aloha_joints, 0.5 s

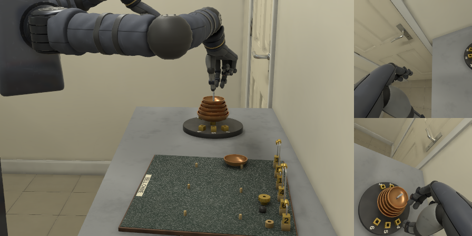R joints 93 63 -92 110 82 -54 16, 540 -221 158, 1 0 -100, 82 57 1, 30, tips 15 22 125, 24 68 126, 6 68 126, -10 40 66, -21 39 59. L joints 94 39 -74 123 66 -98 78, 484 104 247, 0 0 -100, -100 0 0, 96, tips 15 12 123, 21 -106 124, 4 -106 125, -13 -107 122, -28 -104 102. Torso joints 700. Base. Camera -248 -1460 491, 45 85 -29, 88 -47 0
[1.645, 0.682, -1.298, 2.141, 1.147, -1.712, 1.368, 1.00, 0.015, 0.012, 0.123, 0.021, -0.106, 0.124, 0.004, -0.106, 0.125, -0.013, -0.107, 0.122, -0.028, -0.104, 0.102, 1.626, 1.094, -1.603, 1.928, 1.430, -0.945, 0.281, 0.32, 0.015, 0.022, 0.125, 0.024, 0.068, 0.126, 0.006, 0.068, 0.126, -0.010, 0.040, 0.066, -0.021, 0.039, 0.059, 0.700, 0.000, 0.000, 0.000]

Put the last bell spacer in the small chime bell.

[1.645, 0.682, -1.298, 2.140, 1.146, -1.712, 1.368, 1.00, 0.015, 0.012, 0.123, 0.021, -0.106, 0.124, 0.004, -0.106, 0.125, -0.013, -0.107, 0.122, -0.028, -0.104, 0.102, 1.625, 1.308, -1.592, 2.091, 1.212, -1.054, 0.665, 0.18, 0.015, 0.032, 0.123, 0.024, 0.062, 0.125, 0.006, 0.063, 0.124, -0.010, 0.040, 0.064, -0.021, 0.040, 0.058, 0.700, 0.000, 0.000, 0.000]
